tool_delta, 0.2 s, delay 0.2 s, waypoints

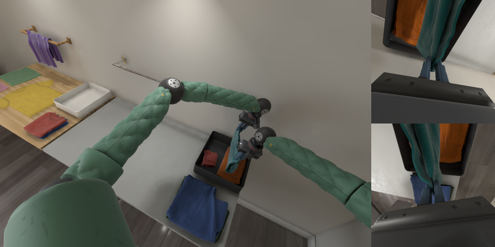R 347 749 519, -27 96 7, 93 28 -24, 8. L 401 748 736, -27 96 7, -93 -28 23, 13. Base. Camera 1011, 6 70 71, 100 -9 0

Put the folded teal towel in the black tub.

R513483505505504512498 L489493499496497513494 B500500499
